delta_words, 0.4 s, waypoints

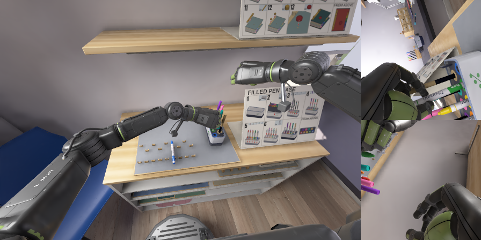R 239 270 483, 10 59 80, -99 -1 12, 8, tips 20 27 125, 21 61 126, 5 39 109, -9 34 64, -20 35 59. L 161 422 418, 57 46 68, -77 0 64, 0, tips 23 -39 124, 22 -61 124, 5 -37 69, -9 -34 64, -20 -36 59. Base. Camera 585, 0 72 70, 100 0 0

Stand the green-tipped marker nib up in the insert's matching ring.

R right 0 tipaway 0 close 1t500500500i500499500m500500500r500500500l501499501 L right 1 down 10 near 1 tipleft 1t501492497i499507498m500500500r500501500l501500501 B500500500
